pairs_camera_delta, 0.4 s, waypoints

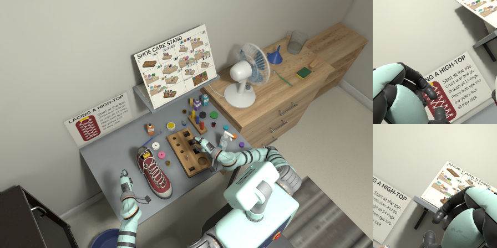R 36 101 1435, -72 0 70, -35 -87 -36, 6, tips 15 26 90, 15 53 92, 5 37 62. L -274 246 1336, -7 -19 98, 42 88 20, 6, tips 15 -26 90, 15 -53 92, 5 -37 62. Base. Camera 1505, 3 -55 -83

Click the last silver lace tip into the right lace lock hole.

done
